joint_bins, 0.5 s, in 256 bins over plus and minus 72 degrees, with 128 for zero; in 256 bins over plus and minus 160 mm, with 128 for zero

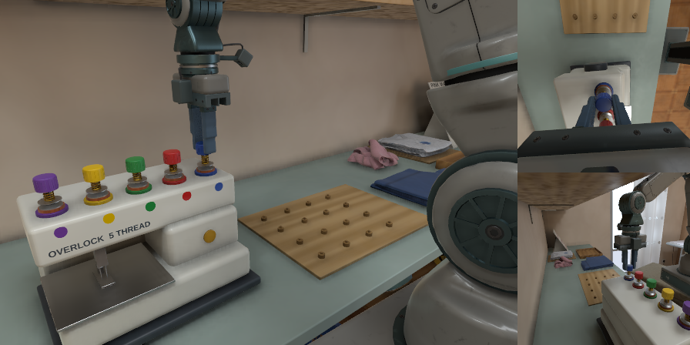R joints -8 16 2 107 -1 57 -85, 511 82 258, 0 0 -100, -100 -10 0, 27. Torso joints 537. Base. Camera -44 329 418, 79 -51 -34, -55 -83 -2

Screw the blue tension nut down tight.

116 128 113 128 133 129 225 41 128 128 128 128
